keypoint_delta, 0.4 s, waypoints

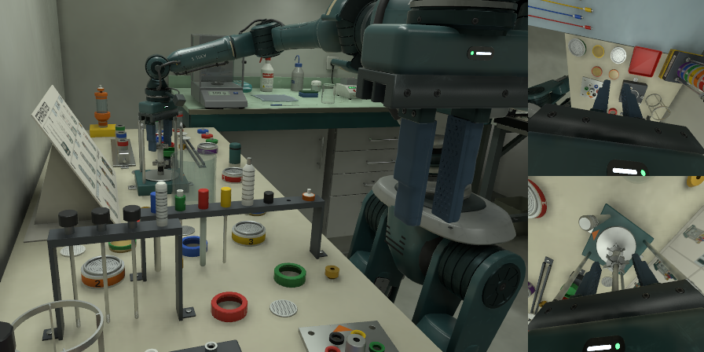R -270 326 1202, 1 100 0, -43 1 -90, 56. L 125 116 301, 1 100 -1, -96 0 -28, 22. Base. Camera 449, 2 32 95, 100 -5 0

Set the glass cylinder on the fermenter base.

R501469499499500501498500501 L500500500 B500500500
